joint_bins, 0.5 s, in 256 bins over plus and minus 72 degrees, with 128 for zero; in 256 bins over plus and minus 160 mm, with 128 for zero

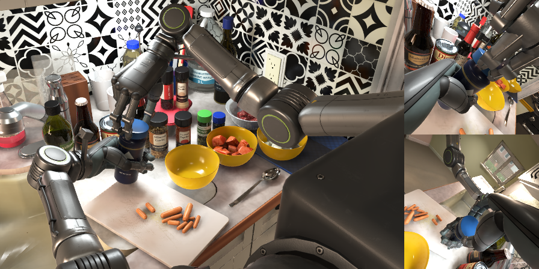R joints 58 8 61 63 -105 -78, 733 -44 192, 7 21 -98, -32 93 18, 56, tips 19 19 148, 29 91 149, 8 93 149, -12 51 67, -26 50 60. L joints 45 1 52 69 -73 1, 719 -62 85, -48 -77 -43, -87 48 11, 3, tips 17 -39 145, 26 -65 146, 6 -54 145, -15 -66 144, -33 -93 130. Torso joints 863. Camera 1 367 759, 63 -52 -58, -63 -78 2

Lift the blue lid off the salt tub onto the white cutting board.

124 130 141 129 127 141 91 128 128 128 128 128 128 128 128 128 128 128 128 128 128 128 130 130 123 130 128 124 0 128 128 128 128 128 128 128 128 128 128 128 128 128 128 128 128
